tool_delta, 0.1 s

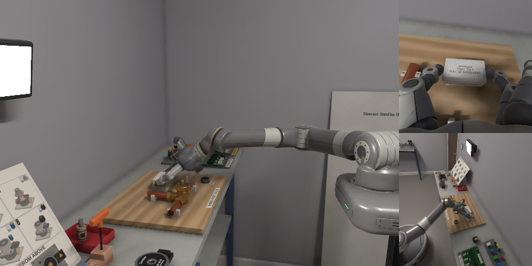R -143 448 1258, -77 60 20, 22 -5 97, 97, tips 0 -63 176, 30 124 157, 0 58 178, -30 124 157. Base. Camera 1379, 0 21 98, 100 1 0

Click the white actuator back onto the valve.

R495500503500500500481t500505500i500500500m500495500r500500500 B500500500
